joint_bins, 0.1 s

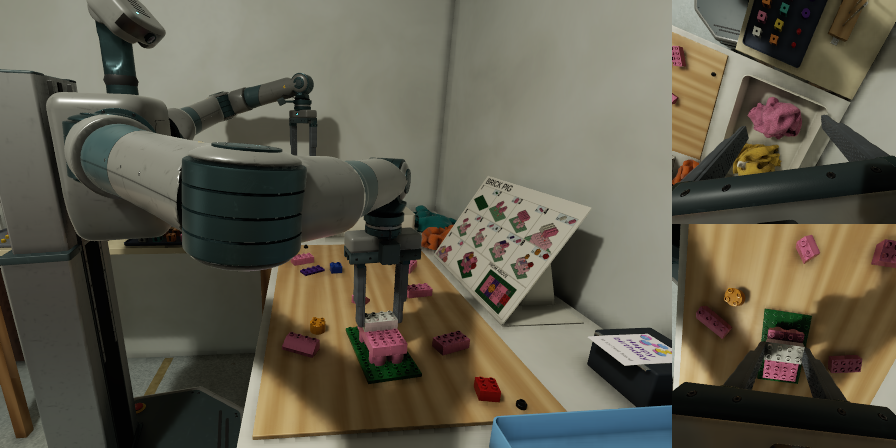R joints 86 65 -91 116 -94 87 -36, 523 -373 73, 1 -1 -100, 100 -6 1, 62. L joints 122 67 -104 98 -76 103 -128, 539 479 291, 0 0 -100, -35 94 0, 128. Torso joints 637. Base. Camera 279 -931 429, 26 92 -28, 96 -27 2

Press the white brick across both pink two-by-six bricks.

128 128 128 128 128 128 128 144 128 128 128 128 128 128 128 255 128 128 128 128
